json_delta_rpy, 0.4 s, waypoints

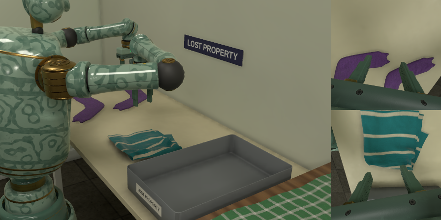R 427 -125 212, -1 0 -100, 98 17 -1, 59. L 571 250 214, 0 -1 -100, -100 -6 0, 59. Base. Camera -235 -1272 704, 52 77 -37, 83 -55 1

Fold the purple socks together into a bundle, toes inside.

{"right": {"position": {"x": 0.0, "y": 0.0, "z": 0.2}, "rotation": {"roll": 0.0, "pitch": 0.0, "yaw": 0.5}}, "left": {"position": {"x": 7.0, "y": 13.0, "z": -1.1}, "rotation": {"roll": 0.4, "pitch": -0.1, "yaw": -2.5}}, "base": {"forward": 0.0, "left": -0.1, "turn_left": 0.0}}
